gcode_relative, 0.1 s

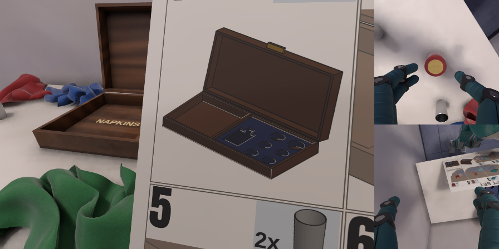R 310 -393 476, 0 0 -100, 0 100 0, 126, tips 0 -75 146, 12 74 147, -12 74 147. L 304 681 89, 0 0 -100, 61 79 0, 63, tips 0 41 145, 12 -40 146, -12 -39 147. Base. Head 17 29. Camera 195 27 204, 84 26 -48, 30 -96 0

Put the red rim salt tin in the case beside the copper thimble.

T2 G91 G1 X-0.5 Y-0.1 Z-5.3 A0.0 B0.0 C0.0 S63.8
